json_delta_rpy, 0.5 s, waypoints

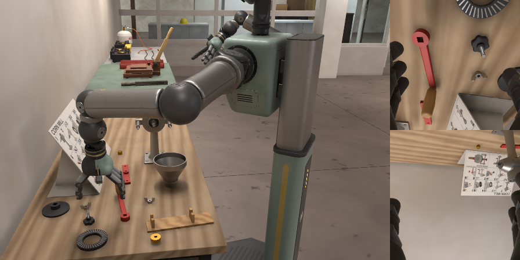R 490 -370 399, 45 60 -66, -81 59 -1, 126, tips 0 -75 145, 23 74 147, 0 74 147, -23 74 147. L 356 555 123, 10 -13 -99, 75 66 -1, 113, tips 0 66 145, 23 -65 147, 0 -64 147, -23 -65 147. Base. Camera -348 1242 696, 44 -82 -36, -88 -48 1

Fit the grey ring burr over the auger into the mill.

{"right": {"position": {"x": -0.2, "y": 0.0, "z": 0.0}, "rotation": {"roll": 0.0, "pitch": -0.1, "yaw": 0.0}}, "left": {"position": {"x": -15.5, "y": 74.9, "z": -36.0}, "rotation": {"roll": 6.1, "pitch": 5.3, "yaw": 7.2}, "thumb": {"thumb_x": 0.0, "thumb_y": -0.1, "thumb_z": -0.1}, "index": {"index_x": 0.0, "index_y": -0.4, "index_z": -0.1}, "middle": {"middle_x": 0.0, "middle_y": -0.4, "middle_z": -0.1}, "ring": {"ring_x": 0.0, "ring_y": -0.4, "ring_z": -0.1}}}
